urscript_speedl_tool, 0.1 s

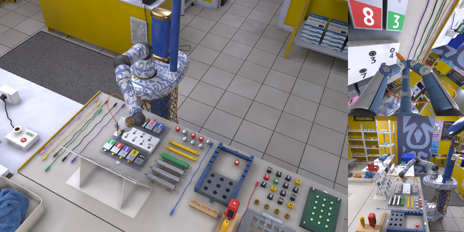R -259 1443 1278, -51 73 45, -49 -68 55, 0, tips 0 -5 148, 5 4 149, -6 4 149. Base. Camera 2382, 3 72 69, 100 -4 0

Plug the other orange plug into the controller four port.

speedl(in_tool([0.004, -0.017, 0.003, 0.00, 0.00, 0.00]), a=5)
rq_move(235)
set_thumb([0.000, 0.000, 0.000])
set_index([0.000, 0.000, 0.000])
set_middle([0.000, 0.000, 0.000])
set_base([0.000, 0.000, 0.00])
